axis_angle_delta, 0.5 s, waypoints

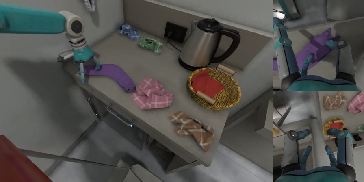R 360 -198 413, 33 8 -94, 82 48 33, 59, tips 0 -36 123, 37 0 123, 0 36 123, -37 0 123. L 402 464 152, 0 0 -100, -50 86 0, 50, tips 0 31 123, 95 0 109, 0 -32 123, -96 0 108. Base. Head 31 54. Camera 138 38 594, 50 30 -81, 52 -85 0

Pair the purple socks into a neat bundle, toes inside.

right gripper: 5.9; thumb: 0.0 0.0 0.0; index: 0.0 0.0 0.0; middle: 0.0 0.0 0.0; ring: 0.0 0.0 0.0
left position: 0.0 0.0 -0.7; gripper: 5.0; thumb: 0.0 0.0 0.0; index: 0.1 0.0 -0.1; middle: 0.0 0.0 0.0; ring: 0.0 0.0 0.1
base: 0.0 0.0 0.0
